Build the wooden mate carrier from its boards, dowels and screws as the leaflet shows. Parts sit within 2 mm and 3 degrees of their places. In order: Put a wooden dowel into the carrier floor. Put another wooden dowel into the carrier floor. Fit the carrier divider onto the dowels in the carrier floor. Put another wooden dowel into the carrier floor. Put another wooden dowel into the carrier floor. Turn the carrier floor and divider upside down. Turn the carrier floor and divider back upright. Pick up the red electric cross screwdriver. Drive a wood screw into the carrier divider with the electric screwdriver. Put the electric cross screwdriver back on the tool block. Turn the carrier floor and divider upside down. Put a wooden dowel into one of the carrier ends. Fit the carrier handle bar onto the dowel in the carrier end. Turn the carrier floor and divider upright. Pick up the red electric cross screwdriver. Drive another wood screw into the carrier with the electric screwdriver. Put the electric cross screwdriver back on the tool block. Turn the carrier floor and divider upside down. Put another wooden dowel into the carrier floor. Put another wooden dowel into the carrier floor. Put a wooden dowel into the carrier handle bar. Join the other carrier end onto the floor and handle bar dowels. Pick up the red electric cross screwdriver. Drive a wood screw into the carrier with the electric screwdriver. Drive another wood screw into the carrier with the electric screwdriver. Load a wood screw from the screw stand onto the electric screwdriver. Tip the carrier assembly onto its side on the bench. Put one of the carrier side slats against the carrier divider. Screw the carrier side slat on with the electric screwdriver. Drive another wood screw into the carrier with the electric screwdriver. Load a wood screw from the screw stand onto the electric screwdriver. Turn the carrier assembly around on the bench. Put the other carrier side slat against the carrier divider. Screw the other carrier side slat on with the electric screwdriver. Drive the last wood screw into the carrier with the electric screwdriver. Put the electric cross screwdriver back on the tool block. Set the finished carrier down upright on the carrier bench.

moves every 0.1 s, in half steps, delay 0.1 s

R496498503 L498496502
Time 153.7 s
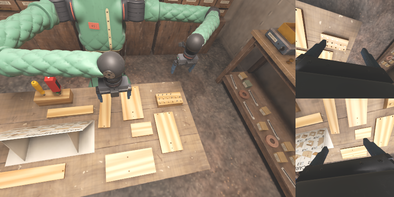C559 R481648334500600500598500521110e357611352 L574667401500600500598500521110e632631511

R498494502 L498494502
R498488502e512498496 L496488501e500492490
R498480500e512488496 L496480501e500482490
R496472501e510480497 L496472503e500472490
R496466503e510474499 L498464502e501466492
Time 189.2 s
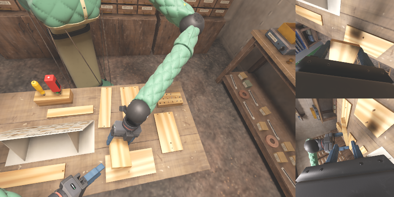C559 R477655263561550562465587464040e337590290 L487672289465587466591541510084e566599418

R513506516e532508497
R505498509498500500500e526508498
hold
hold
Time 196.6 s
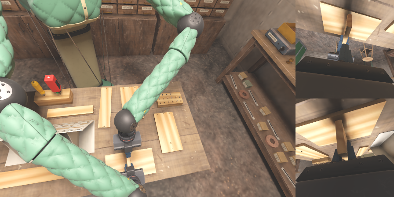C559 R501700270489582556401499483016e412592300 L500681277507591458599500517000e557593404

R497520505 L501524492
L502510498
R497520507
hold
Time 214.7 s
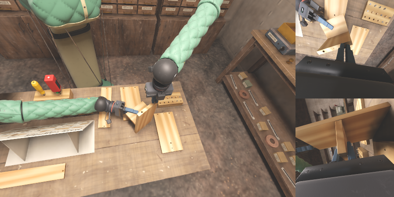C559 R510690336597499477501600499016e346641313 L527652335500600500598500518006e585567444

hold
hold
L498494502
L498484500e496490488
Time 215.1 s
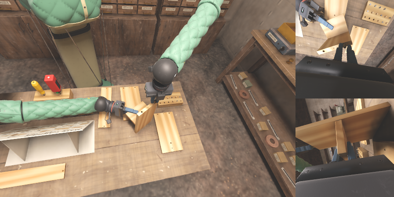C559 R510690336597499477501600499016e346641313 L527651335500600500598500518014e585567444

L498476500e496486488
L498480500e497496490
hold
hold
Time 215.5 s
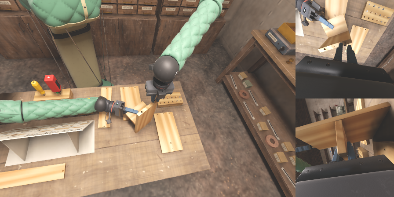C559 R510690336597499477501600499016e346641313 L527648335500600500598500518014e585564444

L498498502500500500486
hold
hold
hold
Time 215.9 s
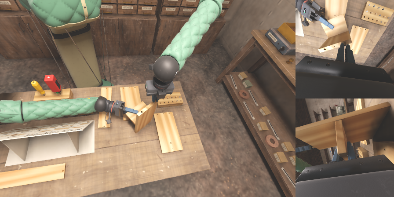C559 R510690336597499477501600499016e346641313 L527648335500600500598500518000e585564444

hold
L498500502
L498506502
L498514500
L498522500
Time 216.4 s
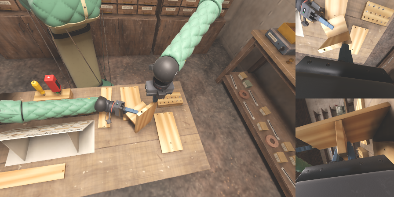C559 R510690336597499477501600499016e346641313 L527650335500600500598500518000e585565444

L496528501
L496540503
L498546500
L498550500500500500500
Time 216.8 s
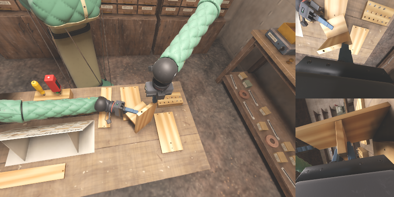C559 R510690336597499477501600499016e346641313 L527652335500600500598500518000e585567443

L498546500
L496542503
hold
hold
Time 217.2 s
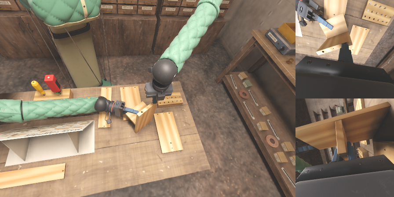C559 R510690336597499477501600499016e346641313 L527652335501600500598500518000e585567443

L496502503e497502492
L499468504500500502520e500484498
L507450509
L519450521
L538488541
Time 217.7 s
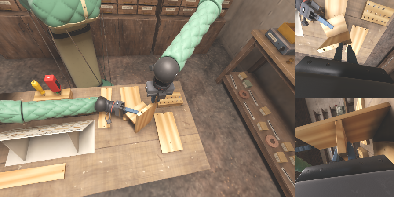C559 R510690336597499477501600499016e346641313 L529647336500600500598500517020e586564447

L561526556
L577560565e518524566
L583580568e516528568
L583588568
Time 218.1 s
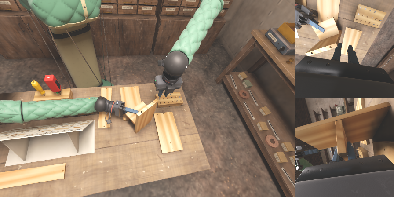C559 R510690336597499477501600499016e346642313 L542654347500600500598500517020e590567462

L579592567
L577596565
L574600564e501540544
L567602559500500498500e499536531
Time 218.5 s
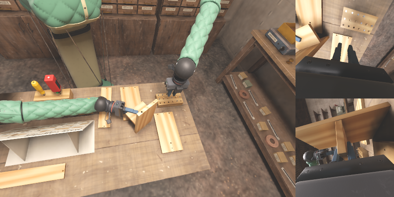C559 R510690336597499477501600499016e346641313 L558674360499600500598501517020e592575476

L560604552e497538521
L540600536e494546501
L523584521e492542487
L509564509e492532477
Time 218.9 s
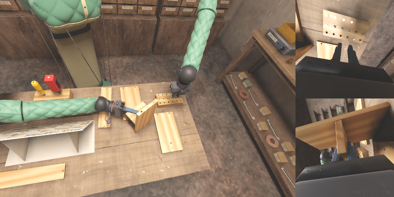C559 R510690336597499477501600499016e346641313 L570695370500600500598500517020e591582480

L500540502e493528481
R498502500502500502500 L496518501e495516482
Le496512486
hold
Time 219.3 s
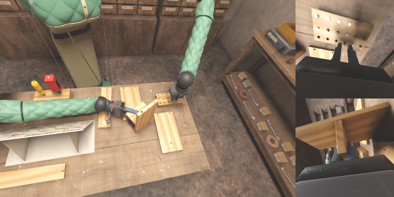C559 R510690336597499477501600499016e346641313 L570703371500600500598500518020e591585479

hold
hold
L498496498
L497496496
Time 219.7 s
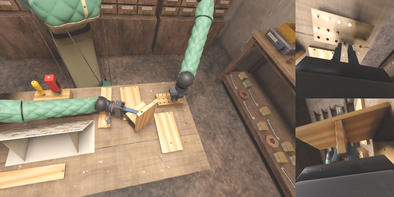C559 R510690336597499477501600499016e346641313 L570703371500600500598500518020e591585479

L497496496
hold
hold
L498496500
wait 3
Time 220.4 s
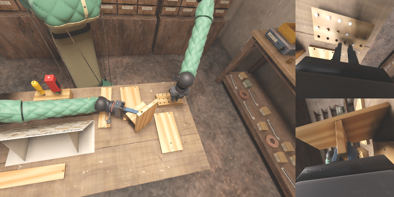C559 R510690336597499477501600499016e346641313 L571703370500600500598500518020e591585478

hold
hold
hold
hold
L496498503
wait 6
L498506502
L498518502
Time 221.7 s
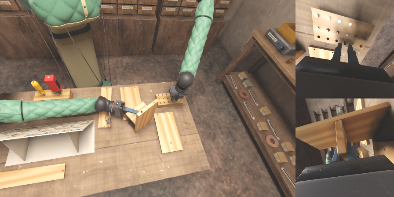C559 R510690336597499477501600499016e346641313 L570703370500600500598500518020e590585479

L498524502
L498522502
L498512502
hold
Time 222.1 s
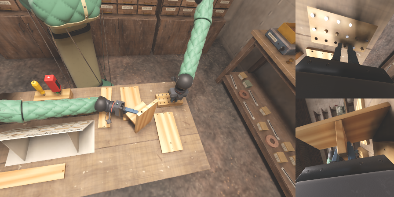C559 R510690336597499477501600499016e346641313 L571708371500600500598500518020e590588478

hold
hold
L496498501502500500480
hold
L498498500500500500500
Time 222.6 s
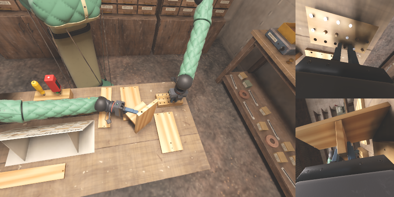C559 R510690336597499477501600499016e346641313 L570709370500600501598500518007e590588477

hold
L498488502
L498474500
L498460500e503484493
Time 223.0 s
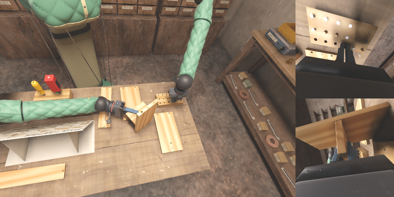C559 R510690336597499477501600499016e346641313 L571707371500600500598500518006e590587478

L496454501
L482448503
L464444503
L441434499
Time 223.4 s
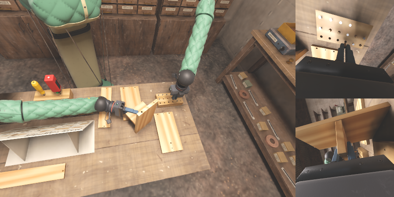C559 R510690336597499477501600499016e346641313 L567697371500600500598500518006e591582480

L422420492e501478480
L410412483e501472465
L407410474e499472454
L408412463e495480440
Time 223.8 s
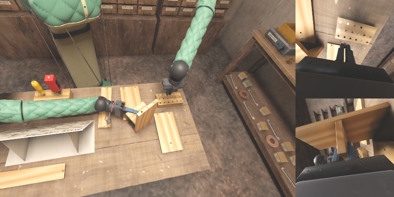C559 R510690336597499477501600499016e346641313 L551680368500600500598500518006e592576477

L410410453e494476432
L413414446e490476423
L414414438e485478411
L419418431e480478404
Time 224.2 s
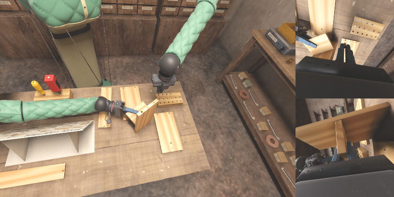C559 R510690336597499477501600499016e346641313 L533663357500600500598500518006e590571463

L424420422e475480399
L431424417e470478397
L438430410e466480398
L444438409e463482400
